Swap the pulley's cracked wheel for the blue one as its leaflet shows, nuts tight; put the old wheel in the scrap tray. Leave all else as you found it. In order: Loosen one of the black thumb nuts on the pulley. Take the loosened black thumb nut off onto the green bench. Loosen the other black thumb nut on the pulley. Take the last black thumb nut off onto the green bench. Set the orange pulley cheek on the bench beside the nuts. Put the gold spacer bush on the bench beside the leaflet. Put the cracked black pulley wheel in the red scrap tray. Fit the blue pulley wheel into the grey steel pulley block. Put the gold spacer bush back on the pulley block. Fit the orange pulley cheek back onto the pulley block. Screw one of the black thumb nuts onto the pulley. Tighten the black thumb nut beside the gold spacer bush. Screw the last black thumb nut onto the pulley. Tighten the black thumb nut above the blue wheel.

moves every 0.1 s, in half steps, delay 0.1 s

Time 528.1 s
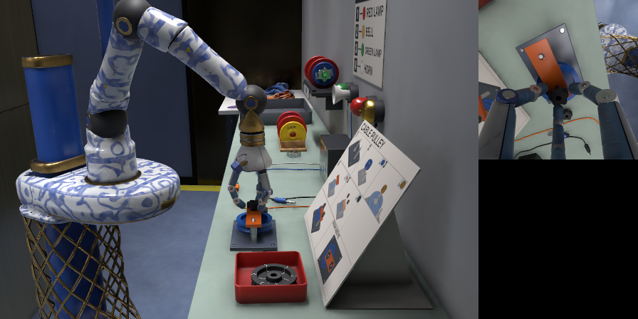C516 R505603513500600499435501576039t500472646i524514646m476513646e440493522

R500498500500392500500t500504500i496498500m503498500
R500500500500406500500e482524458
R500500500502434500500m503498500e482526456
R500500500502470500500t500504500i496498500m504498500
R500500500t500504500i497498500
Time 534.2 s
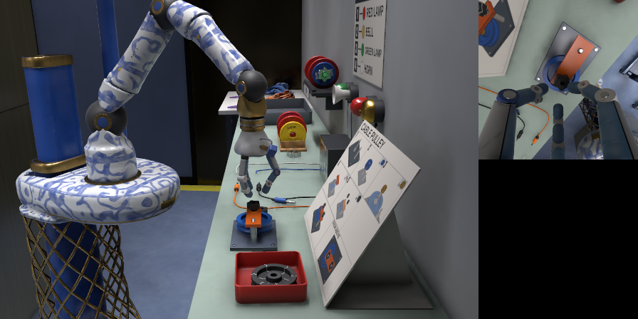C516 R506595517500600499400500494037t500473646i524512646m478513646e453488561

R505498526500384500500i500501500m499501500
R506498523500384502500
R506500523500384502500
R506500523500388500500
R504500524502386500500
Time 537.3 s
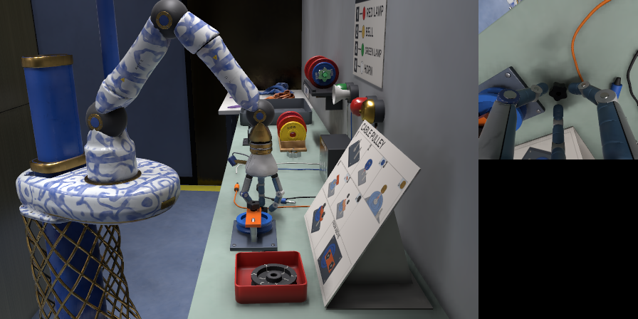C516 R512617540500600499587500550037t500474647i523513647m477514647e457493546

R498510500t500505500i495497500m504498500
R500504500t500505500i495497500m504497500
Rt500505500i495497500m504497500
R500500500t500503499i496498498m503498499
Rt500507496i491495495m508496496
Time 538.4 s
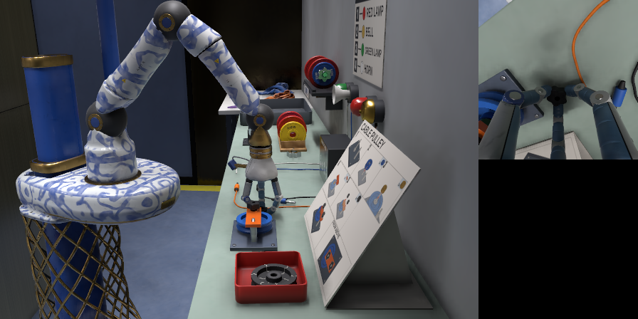C516 R512619540501600499587500550025t500480646i517510646m481511646e458494546

R500450500
R500432498
R500424498500498500500
R500426496500494502500
R499434486500476502500
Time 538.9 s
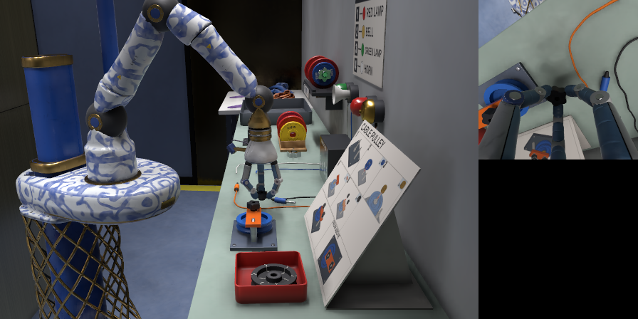C516 R512605540501600499587499550025t500480646i517510646m481511646e450488548

R497448470500454500500
R494470454500426500500i488491494
R490488441500406502500
R490498435500394502500
R491500433500392500500
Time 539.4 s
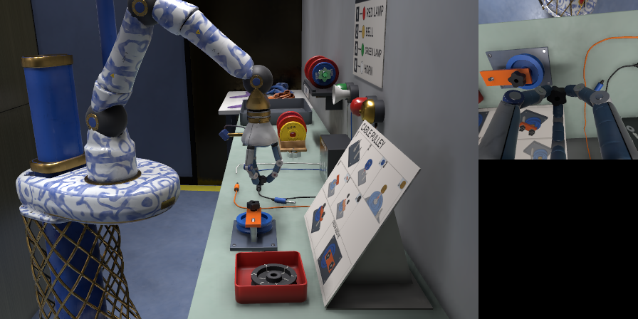C516 R510593531500600499552500585025t500480646i517510646m481511646e443485543

R490500435500394500500
R490500435498394500500e488510461
R489500433498394500500e486512461
R490500435500394500500e486514455
R489500433500392500500
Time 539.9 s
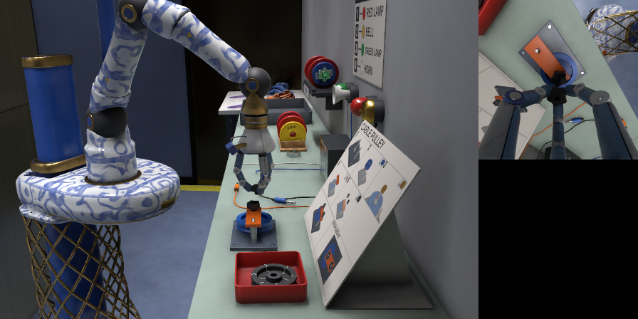C516 R507594513500600499459501591025t500480646i517510646m482511646e440488532

R490502435500394500500
R491512445500406500500e475530434
R492524457500426500500e460556399
R495528470500452498500e463558405
R498524482500478498500e481540446
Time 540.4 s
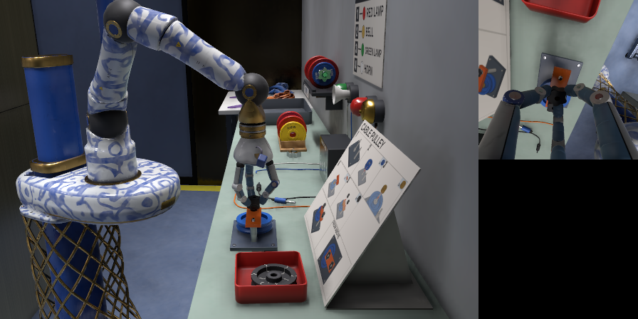C516 R504596498499600499404499528025t500480646i517510646m482511646e434496514

R502516498e496516482
R500508502i488490493m513493494
hold
hold
hold
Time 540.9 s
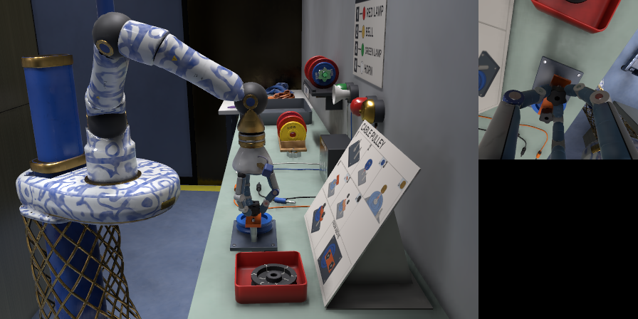C516 R504600496500600499402500518025t500480646i518510646m482511646e432502507

R500500500
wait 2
R498504498
R494510499e493508489
R496514498e492514483
R498514498e494514484
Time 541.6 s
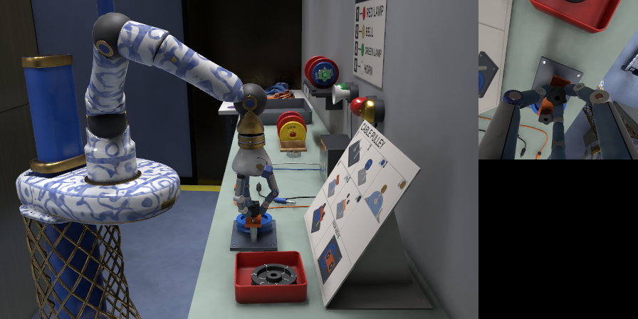C516 R504601496500600499402500518025t500480646i518509646m482511646e431502506

hold
hold
hold
R500502500500532500500
R500502500500566500500
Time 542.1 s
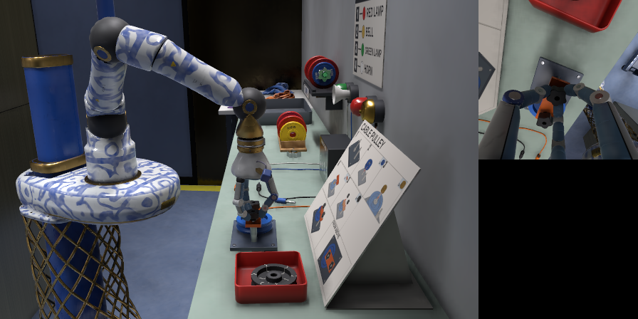C516 R503603496500600499402500518025t500480646i518509646m482511646e431504504

R500502502500592500500i487492494m511492494
R500502500500608500500
R500502500500616500500
R500502502500618500500
R500502502500616500500
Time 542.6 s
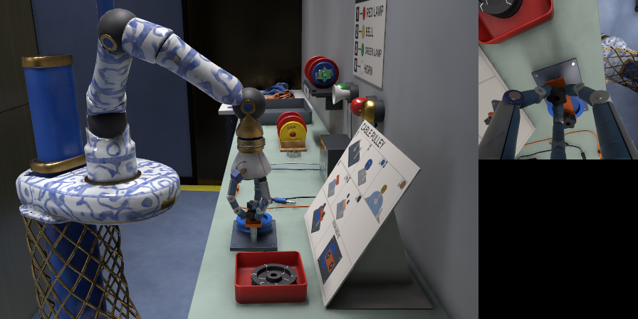C516 R504603496500600499446501584025t500480646i518509646m482511646e434499510

R500502500500616500500
R502502500500616500500
R502504500500616500500
R502502500500616500500e516494523
R502502500500616500500
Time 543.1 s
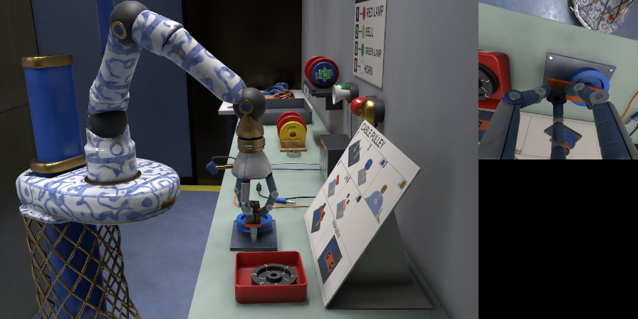C516 R504603496501600499546501589025t500480646i518509646m482511646e439495519

R502504498502616500500
R502504498502616500500
R500504498500616500500
R500504498500616500500
R500504498500616500500
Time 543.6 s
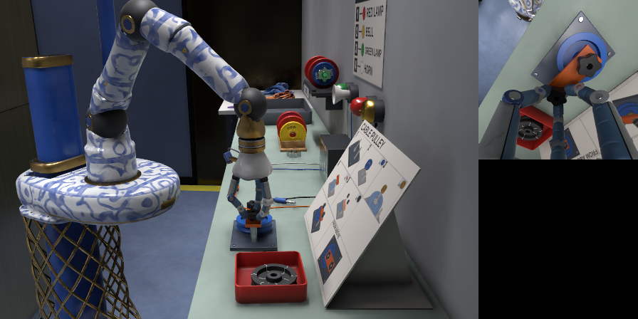C516 R504603496500600499600500505025t500480646i518509646m482511646e444494525

R500504498500616500500
R500504498500614500500
R500504498500616500500i487492493m510491494
R500504498500616500500
R500504498500616500500
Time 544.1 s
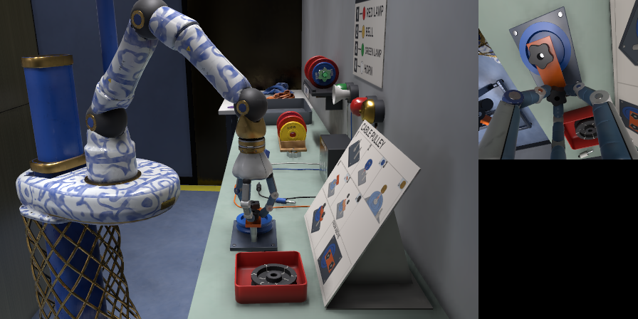C516 R504603496500600499555499416025t500480646i518509646m482510646e448493532

R500504498500616500500
R498504498500614500500
R498504498498616500500
R498504498498616500500
R498504500500616500500e516504521
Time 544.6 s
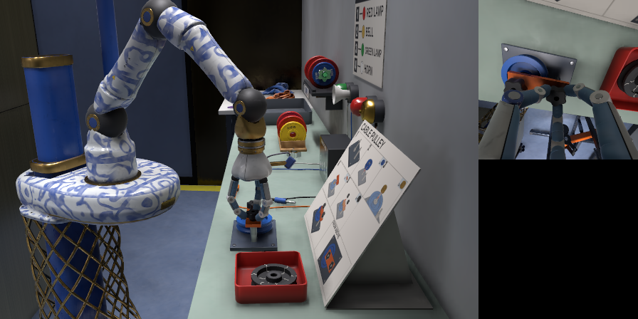C516 R504603496500600499455500411025t500479646i517509646m481509645e453493538

R498504498500616500500
R500504498500618500500
R500504500498616500500i489492495m512493495
R500504500498616500500
R500504500500614500500
